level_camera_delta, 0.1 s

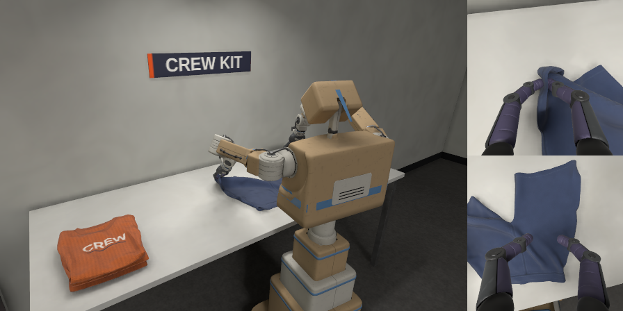R 348 633 1607, -14 94 31, 98 8 19, 40, tips 0 -29 146, 0 28 147. L -84 773 1566, -32 75 59, 88 0 48, 0, tips 0 8 146, 0 -9 147. Base. Camera 1633, 0 37 93, 100 -1 0

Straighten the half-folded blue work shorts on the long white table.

R500500500500500500501t500499500i500500500 L498500494500496500499t500485493i500521489 B496514484
